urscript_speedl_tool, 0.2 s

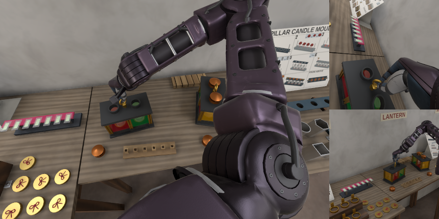R -155 405 330, -2 100 2, -77 -2 64, 0, tips 13 32 104, 14 46 106, 5 38 54, -9 35 48, -18 35 43. Base. Head -40 55. Camera 580, 0 82 57, 100 0 0

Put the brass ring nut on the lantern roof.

speedl(in_tool([0.002, 0.003, 0.011, -0.03, 0.03, 0.00]), a=5)
rq_move(255)
set_thumb([0.000, 0.000, 0.000])
set_index([0.000, 0.000, 0.000])
set_middle([0.000, 0.000, 0.000])
set_ring([0.000, 0.000, 0.000])
set_little([0.000, 0.000, 0.000])
set_base([0.000, 0.000, 0.00])
set_head([0.00, 0.00])
